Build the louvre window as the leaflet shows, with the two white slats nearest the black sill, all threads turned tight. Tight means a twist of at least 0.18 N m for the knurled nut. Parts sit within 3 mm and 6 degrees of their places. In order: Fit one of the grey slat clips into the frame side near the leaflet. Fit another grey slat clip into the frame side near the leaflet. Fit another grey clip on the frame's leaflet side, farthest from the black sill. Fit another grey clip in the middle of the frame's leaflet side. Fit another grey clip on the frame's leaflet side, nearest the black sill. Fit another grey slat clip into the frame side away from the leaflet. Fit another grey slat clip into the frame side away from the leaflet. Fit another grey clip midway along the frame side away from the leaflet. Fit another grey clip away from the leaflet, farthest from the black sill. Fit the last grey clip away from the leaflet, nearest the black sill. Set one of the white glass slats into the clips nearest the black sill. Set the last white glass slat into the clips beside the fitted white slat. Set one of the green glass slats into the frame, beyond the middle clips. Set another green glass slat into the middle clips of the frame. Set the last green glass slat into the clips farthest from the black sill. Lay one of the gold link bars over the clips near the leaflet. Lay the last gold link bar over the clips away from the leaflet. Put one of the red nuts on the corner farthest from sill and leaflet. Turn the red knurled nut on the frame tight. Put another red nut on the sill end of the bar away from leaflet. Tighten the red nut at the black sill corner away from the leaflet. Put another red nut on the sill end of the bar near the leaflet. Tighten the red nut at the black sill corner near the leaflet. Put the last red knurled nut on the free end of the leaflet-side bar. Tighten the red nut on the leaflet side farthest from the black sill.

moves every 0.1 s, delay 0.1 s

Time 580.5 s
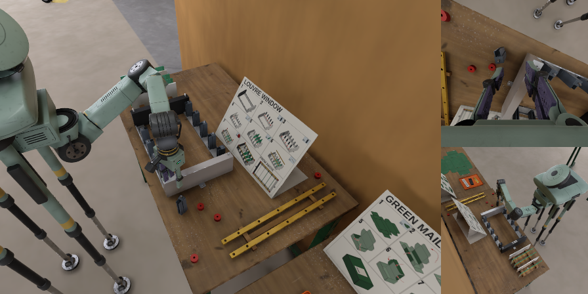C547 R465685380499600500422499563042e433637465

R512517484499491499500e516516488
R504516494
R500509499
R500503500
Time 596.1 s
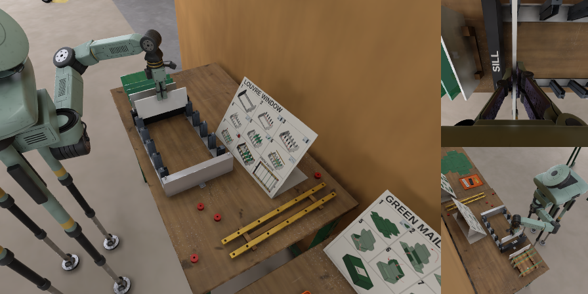C547 R438679494501600500546499411006e350641497

R500528500
R500527500
R499523499
R500515500
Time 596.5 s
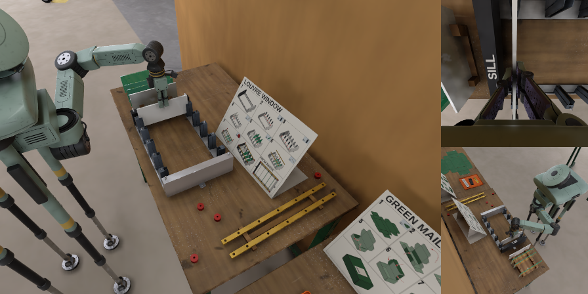C547 R438691494500600500546500411006e349646499

R500508500
hold
hold
R500501500499500500514
hold
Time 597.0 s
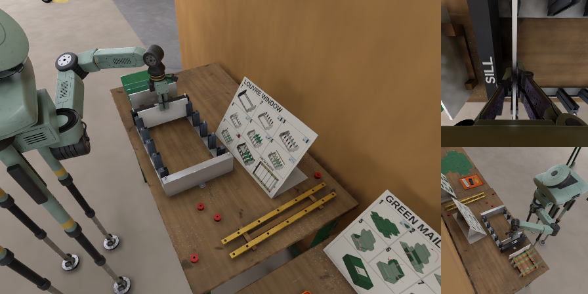C547 R438694494501600500546500411006e349648499

R500500500
hold
hold
hold
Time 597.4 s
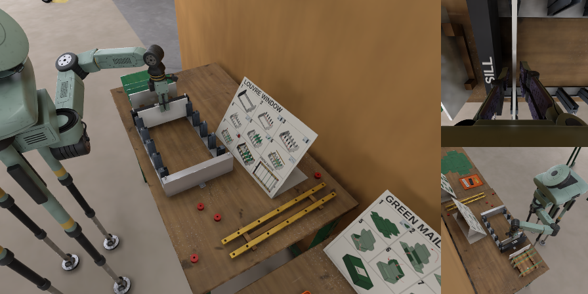C547 R438694494501600499546499411020e349648499

hold
hold
R500498500
R500488500
